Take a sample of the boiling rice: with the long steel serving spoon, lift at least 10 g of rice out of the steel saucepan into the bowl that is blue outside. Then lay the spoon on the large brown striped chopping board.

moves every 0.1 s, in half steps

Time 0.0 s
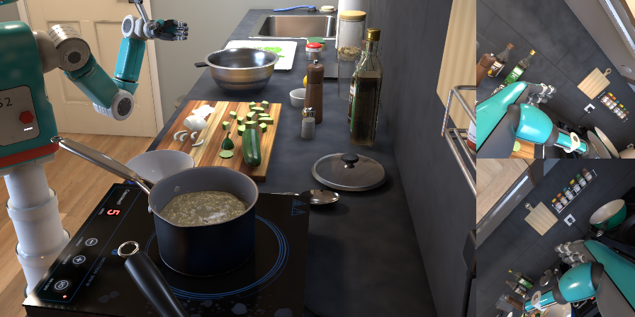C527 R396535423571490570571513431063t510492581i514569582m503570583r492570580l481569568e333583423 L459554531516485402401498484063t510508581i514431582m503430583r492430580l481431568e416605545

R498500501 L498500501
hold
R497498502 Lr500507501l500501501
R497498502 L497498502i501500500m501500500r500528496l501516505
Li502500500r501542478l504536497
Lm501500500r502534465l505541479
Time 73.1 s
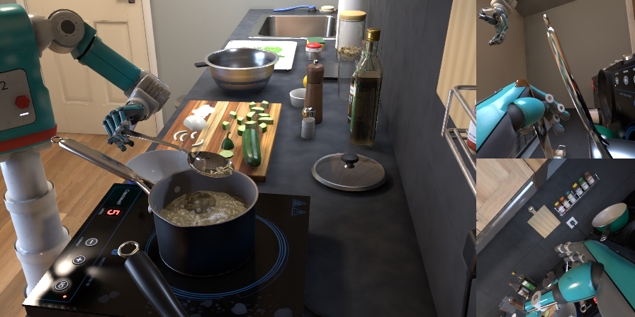C527 R396526423571490570571513431063t510492581i514569582m503570583r492570580l481569568e327570423 L448582432521550416569553549000t510449572i512477578m501487571r493471536l485472534e444587519

hold
hold
hold
hold
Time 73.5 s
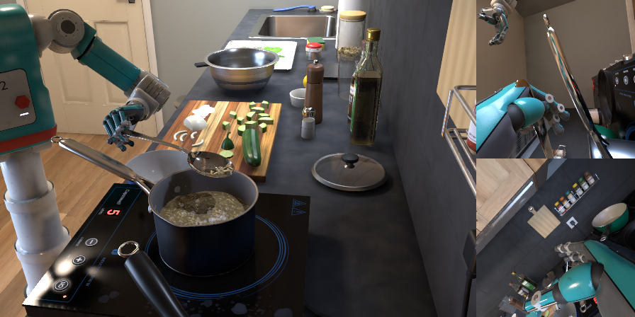C527 R396526423571490570571513431063t510492581i514569582m503570583r492570580l481569568e327570423 L448582432521550416569553549000t510449572i512477578m501487571r493471536l485472534e444587519

hold
hold
hold
L493496507498504497500
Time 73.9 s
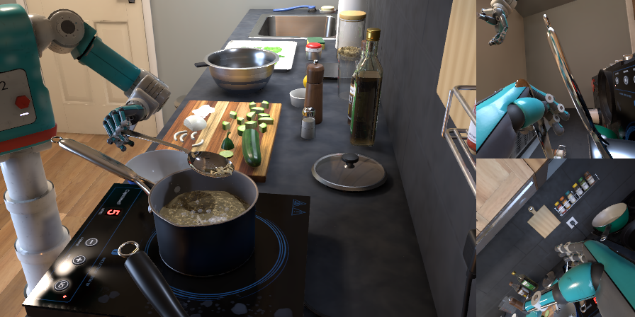C527 R396526423571490570571513431063t510492581i514569582m503570583r492570580l481569568e327570423 L448582432521550416569553549000t510449572i512477578m501487571r493471536l485472534e444587519

L488494515496508493500
L480494529492514491500
L475496543492518491500
L477500566493520493500
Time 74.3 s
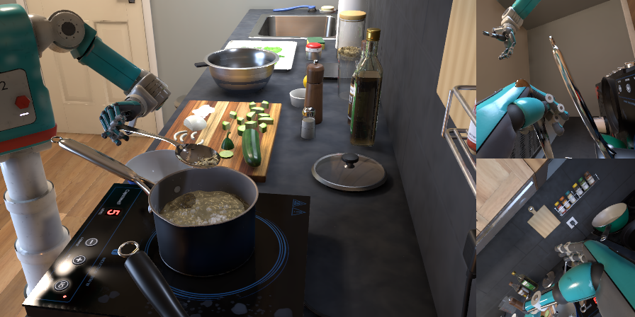C527 R396526423571489570571513431063t510492581i514569582m503570583r492570580l481569568e327570423 L444581437516545412576552540000t510449572i512477578m501487571r493471536l485472534e442588523

L479502585495518496500
L479504597498518497500
L480508601498518497500
L480514601499516498500
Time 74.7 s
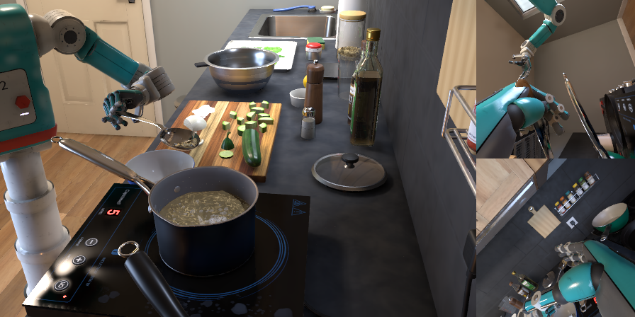C527 R396526423571490570571513431063t510492581i514569582m503570583r492570580l481569568e327570423 L440582457504543410582550528000t510449572i512477578m501487571r493471536l485472534e436588539

L476522599500514500500
L472532597501512502500e436498560
L470538596503510501500
L470542596503508501500
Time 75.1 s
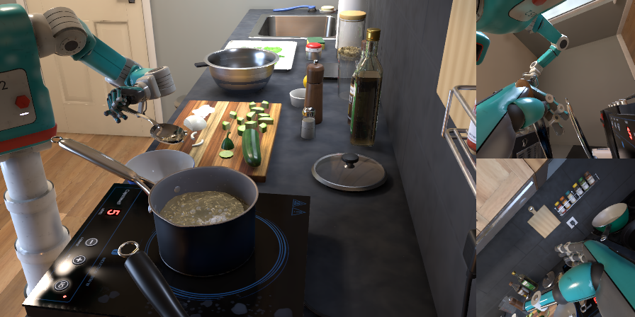C527 R396526423571490570571513431063t510492581i514569582m503570583r492570580l481569568e327570423 L434588477496543410584551521000t510449572i512477578m501487571r493471536l485472534e422588553

L470544596504508502500
L470544596504508502500
L470540593504508502500
L474522579509506511500e454486516
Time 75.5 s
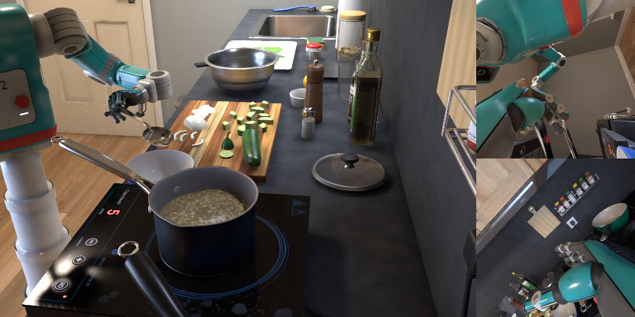C527 R396526423571490570571513431063t510492581i514569582m503570583r492570580l481569568e327570423 L428597498490545411584551517000t510449572i512477578m501487571r493471536l485472534e407585560

L476500561518504522500e467482515
L483470534529498536500e484484512
L493442507539494549500e500494504
L506426482545492555500e523506495
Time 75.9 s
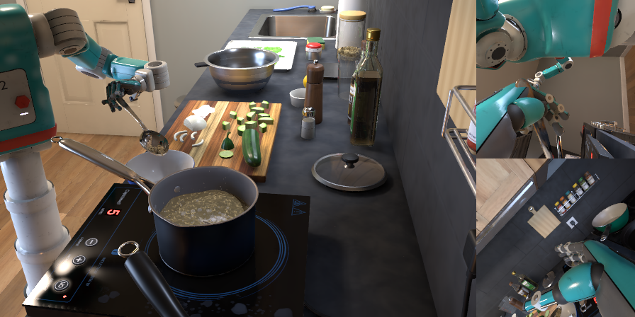C527 R396526423571490570571513431063t510492581i514569582m503570583r492570580l481569568e328570423 L425592506478559422569566530000t510449572i512477578m501487571r493471536l485472534e403582562

L514422466547488553500e547512488
L525426449548484552500e574498490
L534430437548482552500e597472494
L541438428547480551500e608460485
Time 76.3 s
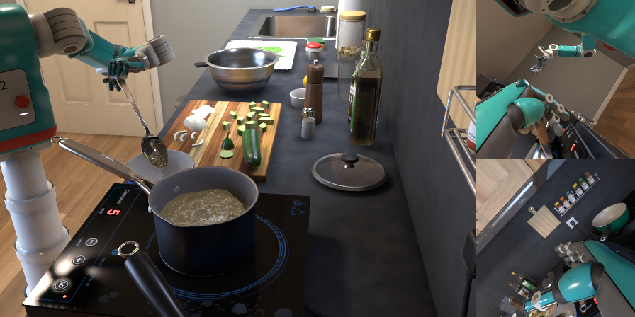C527 R396526423571489570571513431063t510492581i514569582m503570583r492570580l481569568e328570423 L430576496459571443536570561000t510449572i512477578m501487571r493471536l485472534e418580561

L546448422545476547500
L546460422539474542500
L543470429535474535500
L531482448525478525500
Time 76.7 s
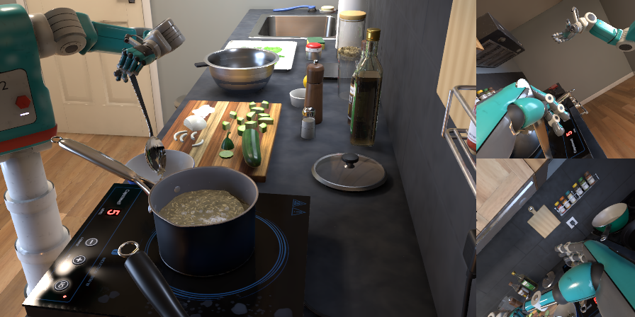C527 R396526423571490570571513431063t510492581i514569582m503570583r492570580l481569568e327570423 L439567480445571457503553584000t510449572i512477578m501487571r493471536l485472534e438568555

L519492470513486513500
L507496489506494506500
hold
hold
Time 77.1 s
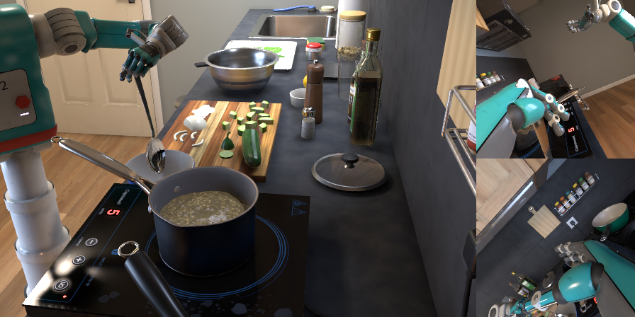C527 R396526423571490570571513431063t510492581i514569582m503570583r492570580l481569568e327570423 L442566475442570458495548588000t510449572i512477578m501487571r493471536l485472534e442564552

hold
Lt506488489
hold
hold
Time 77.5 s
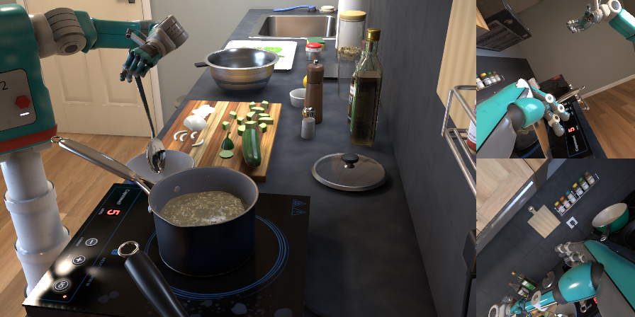C527 R396526423571490570571513431063t510492581i514569582m503570583r492570580l481569568e327570423 L442566475443570458494548588000t510449572i512478577m501487571r493471536l485472534e442564552

hold
hold
hold
hold
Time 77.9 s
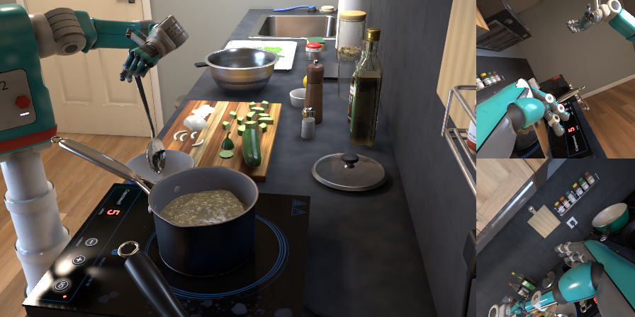C527 R396526423571490570571513431063t510492581i514569582m503570583r492570580l481569568e327570423 L442566475443570458495548588000t510449572i512478577m501487571r493471536l485472534e442564552

hold
hold
hold
hold
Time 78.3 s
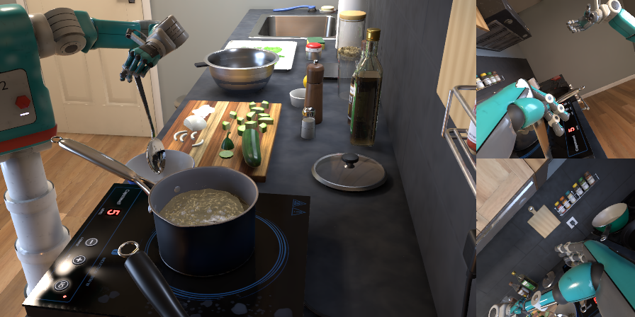C527 R396526423571490570571513431063t510492581i514569582m503570583r492570580l481569568e327570423 L442566475443570458495548588000t510449572i512478577m501487571r493471536l485472534e442564552

hold
hold
hold
hold
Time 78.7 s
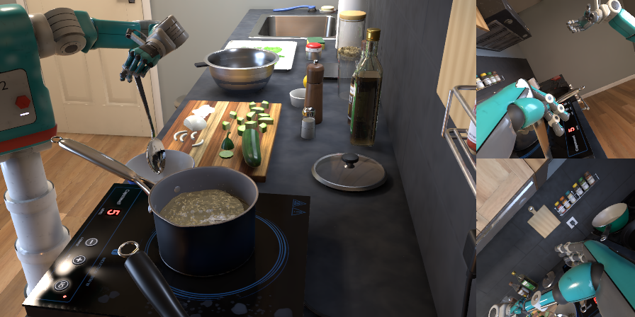C527 R396526423571490570571513431063t510492581i514569582m503570583r492570580l481569568e327570423 L442566476443570458495548588000t510449572i512478577m501487571r493471536l485472534e442564552

hold
hold
hold
hold
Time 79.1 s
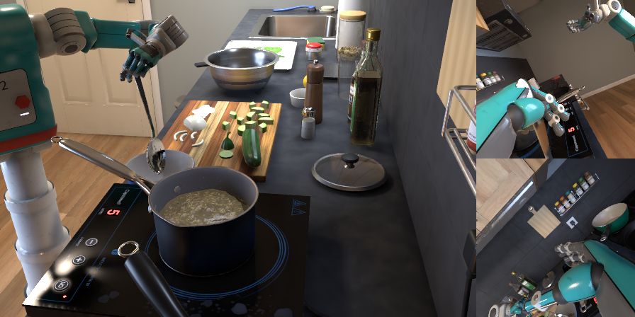C527 R396526423571490570571513431063t510492581i514569582m503570583r492570580l481569568e327570423 L442566476443570458495548588000t510449572i512478577m501487571r493471536l485472534e442564552

hold
hold
hold
hold
